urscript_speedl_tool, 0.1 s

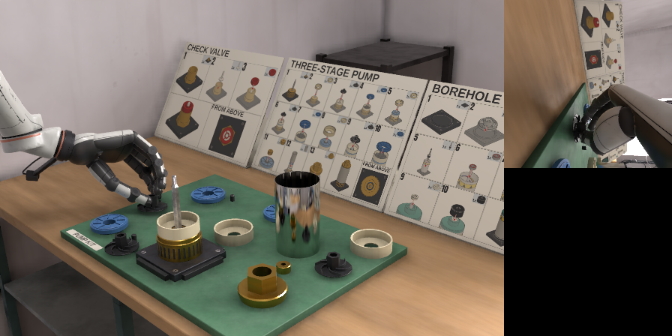R -243 544 1262, 67 69 -26, 52 -19 83, 11, tips 20 52 175, 30 87 179, 6 81 175, -18 81 173, -39 83 155. Base. Camera 594, -1 36 93, 100 4 0

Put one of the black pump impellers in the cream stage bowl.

speedl(in_tool([0.000, 0.000, 0.000, 0.00, 0.00, 0.00]), a=5)
rq_move(255)
set_thumb([0.000, 0.000, 0.000])
set_index([0.000, 0.000, 0.000])
set_middle([0.000, 0.000, 0.000])
set_ring([0.000, -0.012, -0.002])
set_little([0.000, 0.000, 0.000])
set_base([0.000, 0.000, 0.00])
